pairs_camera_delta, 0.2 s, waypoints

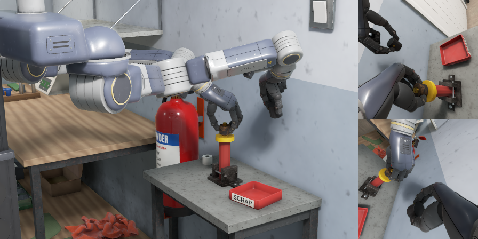R 268 -35 1579, 24 86 45, -30 -37 88, 27, tips 15 24 124, 23 65 125, 6 67 125, -10 43 56, -22 42 51. L 135 24 1667, 12 83 55, -95 -6 31, 27, tips 16 -25 124, 21 -67 125, 4 -67 125, -12 -62 122, -28 -64 109. Base. Camera 620, -2 -97 -25

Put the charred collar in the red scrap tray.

R: position x=+0 y=+0 z=+0 grip=-15 thumb thumb_x=+1 thumb_y=+21 thumb_z=-6 index index_x=-1 index_y=-11 index_z=-3 middle middle_x=+0 middle_y=-11 middle_z=-5 ring ring_x=+0 ring_y=+0 ring_z=+0 little little_x=+1 little_y=+0 little_z=+0 | L: position x=+0 y=-28 z=-8 rotation rx=+0.0 ry=+0.1 rz=-0.1 grip=-15 thumb thumb_x=+0 thumb_y=-12 thumb_z=-3 index index_x=+0 index_y=+5 index_z=-2 middle middle_x=+0 middle_y=+5 middle_z=-2 ring ring_x=+0 ring_y=+1 ring_z=+0 little little_x=+0 little_y=+0 little_z=+0 | base forward=+0 left=+0 turn_left=+0.0
